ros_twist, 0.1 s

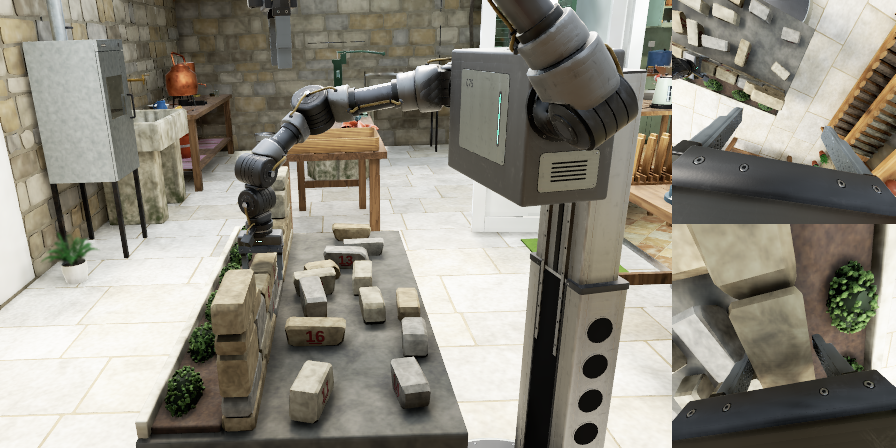R 582 -305 112, -1 -3 -100, 98 -19 0, 76. L 544 141 671, 0 0 -100, 0 100 0, 110. Base. Camera 629 1060 702, -17 -93 -32, -98 19 -3

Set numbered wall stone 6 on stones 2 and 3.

right_twist: {linear: {x: 0.002, y: 0.005, z: 0.139}, angular: {x: 0.00, y: 0.00, z: 0.00}}
right_gripper: {position: 0.076}
left_twist: {linear: {x: 0.000, y: 0.000, z: 0.000}, angular: {x: 0.00, y: 0.00, z: 0.00}}
left_gripper: {position: 0.110}
cmd_vel: {linear: {x: 0.000, y: 0.000}, angular: {z: 0.00}}
